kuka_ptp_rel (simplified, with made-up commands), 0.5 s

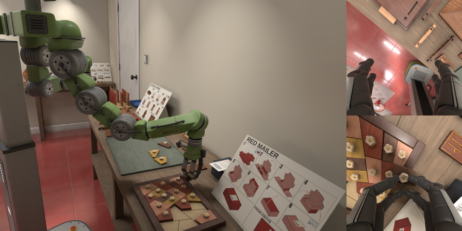R joints 49 30 9 67 130 135 69, 420 -591 75, 0 1 -100, 98 20 0, 16, tips 19 -16 146, 18 16 147, -18 7 144, -18 -9 144. L joints 35 -2 83 32 62 -150 137, 459 462 210, 0 0 -100, 34 -94 0, 126, tips 18 74 147, 18 -74 147, -18 -74 147, -18 74 147. Torso joints 746. Base. Camera -303 -1172 640, 68 67 -30, 71 -70 4

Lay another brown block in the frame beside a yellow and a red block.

R: PTP_REL {A1 12.22, A2 13.36, A3 -8.16, A4 -13.13, A5 8.13, A6 -13.15, A7 21.53}
R: GRIP(1.2)
L: PTP_REL {A1 -0.01, A2 0.15, A3 -0.15, A4 -0.04, A5 -0.04, A6 0.05, A7 -0.04}
